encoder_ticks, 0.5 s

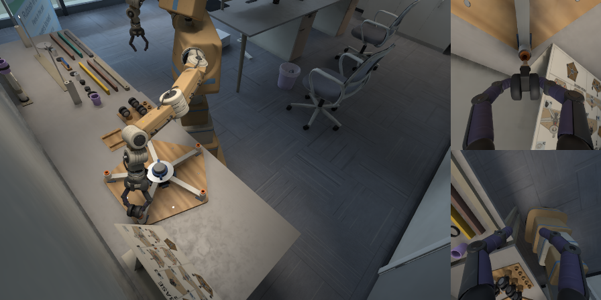R joints 133 57 -128 129 -75 16 -29, 302 -361 189, 0 0 -100, -100 -9 0, 46, tips 0 -31 146, 0 31 147. L joints 106 69 -126 40 -61 5 42, 352 792 142, 16 37 -91, -92 40 0, 40, tips 0 27 145, 0 -29 146. Torso joints 503. Base. Camera 194 1295 1067, -22 -61 -76, -97 24 9
3563,2700,587,3512,1191,2226,1718,46,0,-31,146,0,31,147,3257,2831,609,2500,1357,2105,2525,40,0,27,145,0,-29,146,503,0,0,2048

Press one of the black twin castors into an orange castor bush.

3563,2700,587,3512,1191,2226,1718,46,0,-31,146,0,31,147,3226,2835,617,2498,1383,2119,2534,25,0,-8,128,0,22,117,503,0,0,2048
